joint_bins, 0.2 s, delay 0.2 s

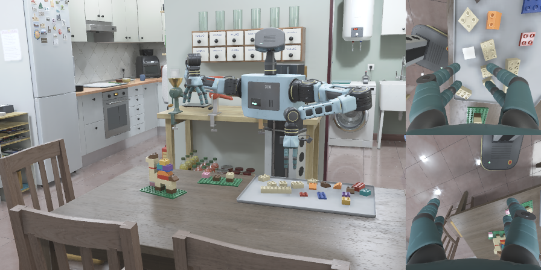R joints 101 89 -65 133 117 -116 -40, 291 -318 334, 0 0 -100, 0 100 0, 112, tips 19 -66 131, 19 66 131, -19 66 131, -19 -66 131. L joints 79 85 -96 135 -102 79 79, 331 292 98, 0 0 -100, 88 47 0, 44, tips 19 30 131, 19 -30 131, -19 -30 131, -19 30 131. Torso joints 656. Camera 1879 1183 609, -72 -66 -21, -67 74 -2

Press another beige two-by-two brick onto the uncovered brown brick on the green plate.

128 127 128 127 128 128 128 255 128 128 128 128 128 128 128 128 128 128 128 128 130 144 115 126 121 117 115 101 128 128 128 128 128 128 128 128 128 128 128 128 127
